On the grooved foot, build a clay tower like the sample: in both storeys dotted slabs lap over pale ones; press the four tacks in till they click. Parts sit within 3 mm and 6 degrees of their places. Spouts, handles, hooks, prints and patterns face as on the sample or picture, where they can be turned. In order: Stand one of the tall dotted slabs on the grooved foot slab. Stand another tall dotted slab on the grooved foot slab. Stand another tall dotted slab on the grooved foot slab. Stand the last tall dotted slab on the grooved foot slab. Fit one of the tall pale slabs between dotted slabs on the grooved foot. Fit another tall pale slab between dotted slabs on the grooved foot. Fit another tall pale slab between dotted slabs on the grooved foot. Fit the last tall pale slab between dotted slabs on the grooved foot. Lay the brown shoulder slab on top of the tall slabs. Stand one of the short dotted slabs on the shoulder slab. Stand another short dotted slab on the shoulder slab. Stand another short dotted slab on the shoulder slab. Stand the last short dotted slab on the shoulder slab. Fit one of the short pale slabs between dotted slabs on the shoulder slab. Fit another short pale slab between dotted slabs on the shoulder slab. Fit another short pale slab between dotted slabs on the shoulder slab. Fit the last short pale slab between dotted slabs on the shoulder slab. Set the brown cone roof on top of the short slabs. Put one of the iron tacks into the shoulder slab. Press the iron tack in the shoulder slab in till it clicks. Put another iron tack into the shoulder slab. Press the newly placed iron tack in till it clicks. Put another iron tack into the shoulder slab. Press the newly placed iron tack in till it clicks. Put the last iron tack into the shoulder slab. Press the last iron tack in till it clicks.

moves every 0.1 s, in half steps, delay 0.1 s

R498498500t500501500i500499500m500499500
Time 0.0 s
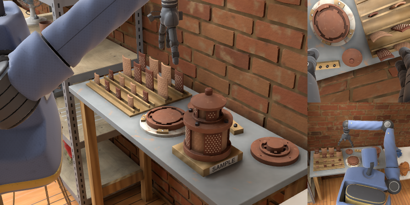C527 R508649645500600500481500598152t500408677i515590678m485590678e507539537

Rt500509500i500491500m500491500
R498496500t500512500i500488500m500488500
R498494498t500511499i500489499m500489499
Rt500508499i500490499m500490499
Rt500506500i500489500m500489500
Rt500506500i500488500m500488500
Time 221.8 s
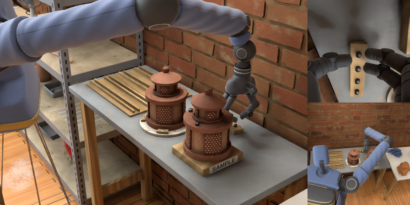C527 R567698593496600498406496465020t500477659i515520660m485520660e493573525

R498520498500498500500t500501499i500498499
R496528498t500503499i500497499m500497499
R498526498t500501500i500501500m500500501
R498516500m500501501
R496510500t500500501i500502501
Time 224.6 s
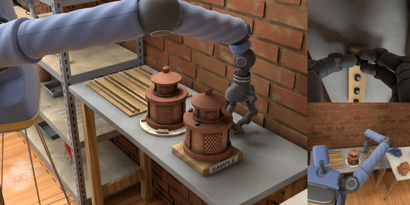C527 R567705592496600498407495464004t500485659i515509659m485513661e494578525

R490428503
R480408502500506500500
R464402502500512502500m500494497e478452484
R450404501500518502500t500504498i500499500
R438406502498524500500t500505497i500499499
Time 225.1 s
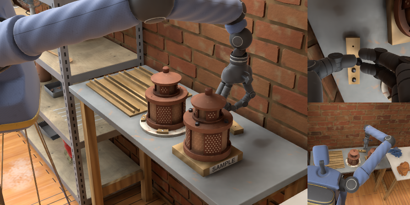C527 R562685593496600499405496470003t500485659i515508659m485514661e490568521

R430412503498526500500e469458467
R424420503500528502500i500499499m500493496e461440474
R418424504500530502500i500499500e461444472
R412428505500534502500e459446470
R408438503500534502500e455448470
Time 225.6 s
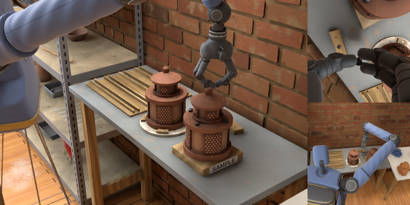C527 R543663593497600500400497496002t500485659i515507658m485514661e479553511

R404442503500536504500e459460468
R402446504500536504500e464480459
R400452504500538502500e460472464
R394462504500540502500e455464468
R390470505500540502500e460476466
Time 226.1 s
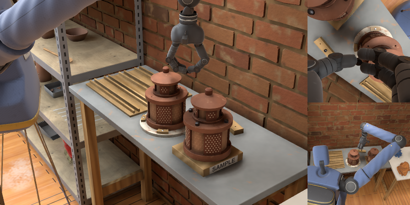C527 R518649594498600501404497529002t500485659i515507658m485514661e467542501

R390486505500540504500e472498463
R392504503500542504500e480510462
R398528504500538504500
R410554505500534502500
R432574505500526502500
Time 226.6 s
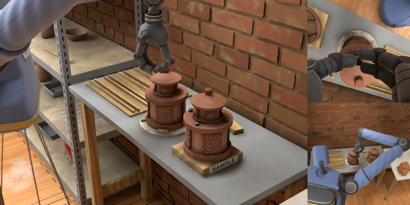C527 R491651595498600502421497561002t500485659i515507658m485514661e459539493

R454588505500516502500e529546493
R476580502500508502500e532552495
R488562501e529554493
R496536500e517538490
R496514500
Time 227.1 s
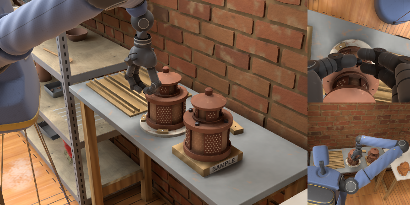C527 R483670596497600502428497569002t500485659i515507658m485514661e466551492

R496500502
hold
hold
R505500510
R512500517
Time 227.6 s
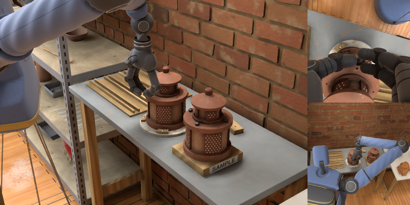C527 R483671596497600502428496569002t500485659i515507658m485514661e467552492

R516500523
R516500523
R516502521
R512506517502500500500
R507510511
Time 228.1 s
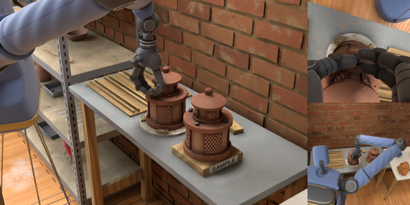C527 R487673601497600502428496569002t500485659i515507658m485514661e471552497

R503514506
R498512502
R498508502
Re500500500
R496500502
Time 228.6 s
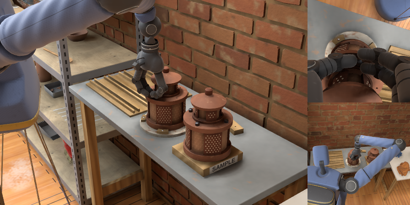C527 R488676602497600503428496569002t500485659i515507658m485514661e473555498

hold
hold
Rt500504498m500494497
Rt500501499m500498499
Rt500499500i500501500m500501500
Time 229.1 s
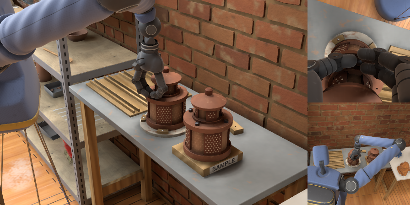C527 R488676602497600503428496569002t500485659i515507658m485514661e473554498

Rt500498500i500502500m500502500
Rt500496500i500504500m500504500
Rt500494500i500510501m500506500
Rt500496500i500510502
hold
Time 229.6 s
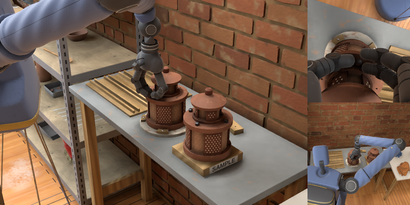C527 R488676602497600503428496569015t500479659i515515659m485519661e473554498

Ri500504501m500501499
hold
hold
Ri500501500
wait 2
R494482503500506500500
R488470505502514498500
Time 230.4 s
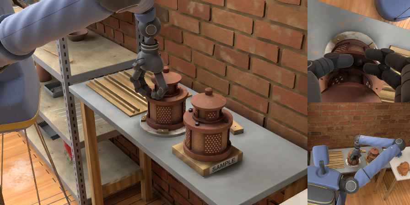C527 R488676602497600503428496569018t500479659i515519660m485520660e473554498

R488476519504530498500
R489492535506546495500
R492500545508552495500e512504515
R492502543507552493500
R493502535506538495500
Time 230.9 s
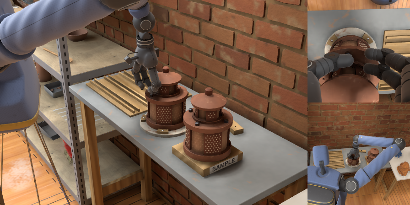C527 R486673610503600508456494590018t500479659i515519660m485520660e473553500

R496504520504522498500
R499506510502510498500
R498508502
R496510500
R498510502
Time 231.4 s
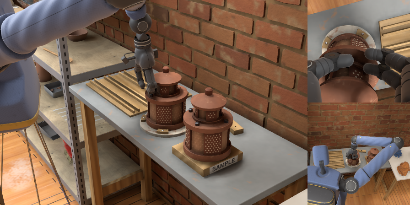C527 R486675613506599509470493595018t500479659i515519660m485520660e476554503

R498512502
R498518502
R500524500
R500528500
R498532502t500498504
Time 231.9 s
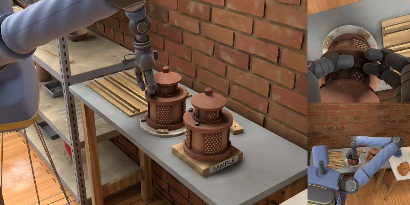C527 R487676613507599507470496595016t500481655i515519660m485520660e477554505

R498534504t500497506
Rt500496507
Rt500495508
Rt500495509
Rt500494510
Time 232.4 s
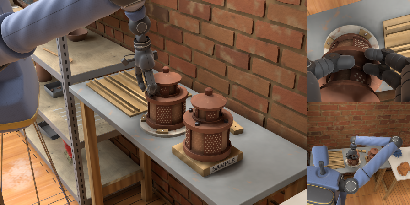C527 R487677612508600505471498596015t500482654i515519660m485520660e478554507

R496530504t500493511
R495522509t500492511e497524474
R491514513t500492511
R491506513
R493500509t500495507
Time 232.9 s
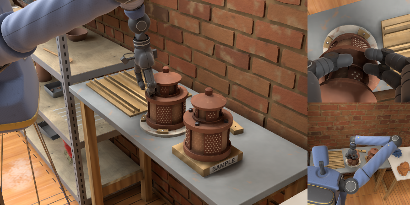C527 R486675614508600505470497595021t500476663i515519660m485520660e477552509

R494492503t500497503
R492484501t500499501
R491480491t500501499
R488478481t500504495
R488482463t500505494
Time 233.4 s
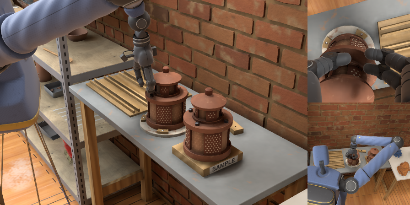C527 R485672613507599508470494595022t500475665i515519660m485520660e475552504

R489488451e468508441
R491494451
R492498461t500500499
R496498480
R497498494
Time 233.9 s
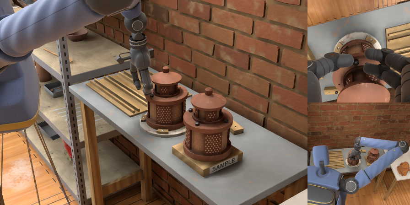C527 R483670602506599510470493595018t500479659i515519660m485520660e468554491

hold
hold
R498464502
R500428500500498500500e471470487
R508404501500494500500e462458486
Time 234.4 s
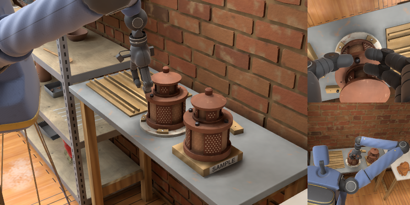C527 R483666601506599509470493595018t500479659i515519660m485520660e466553490

R520398502498486500500e465460491
R545404504498474502500e476468500
R569418505498462502500e487472509
R589446505496450502500e504480524
R601472506496440500500e520488538
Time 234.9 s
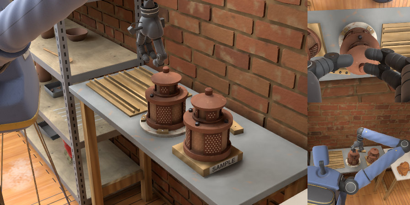C527 R497641601502600510444493583018t500479659i515519660m485520660e459541491

R605498506496436500500e531496547
R605516504496436500500e535500553
R603534504496440498500e540506558
R599544504496442496500e542510562
R593554505496444496500e544514562
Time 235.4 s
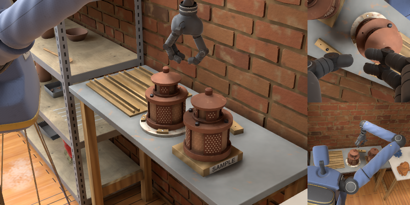C527 R523645602496600506411493545018t500479659i515519660m485520660e467540503

R589562503498446496500e544518562
R587568503498448496500
R581574504498452496500
R575580505498454496500
R569586503498458496500e550562543
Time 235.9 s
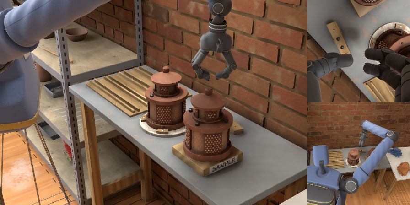C527 R547663602494600502400494499018t500479659i515519660m485520660e478545520

R563590504498462496500e550572537
R554596501498468496500e544570534
R543598504500474496500e542582522
R530598503500480496500e537582512
R516584500500488496500e527564509
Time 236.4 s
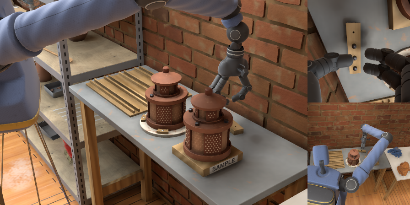C527 R562687602494600499405494469018t500479659i515519660m485520660e490561530

R504562502500494496500e517544506
R498532502
hold
hold
R498514502e510532497
